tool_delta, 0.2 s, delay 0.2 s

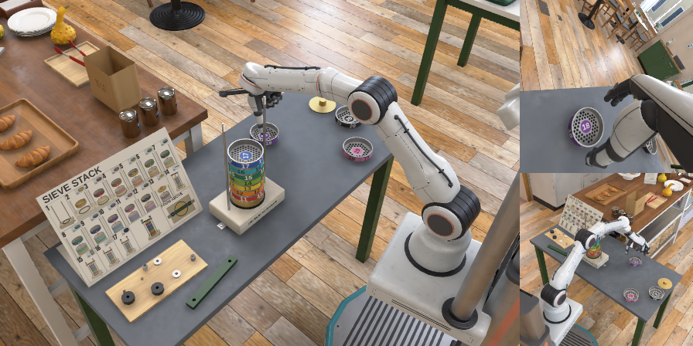R 8 1198 1445, 17 99 -2, 4 1 100, 120, tips 21 -5 176, 34 137 178, 9 137 178, -14 57 94, -30 55 85. Base. Camera 1303, 0 72 70, 100 0 0

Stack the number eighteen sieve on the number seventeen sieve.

R502505532500500503500t500500500i500500500m500500500r500500499l500500500
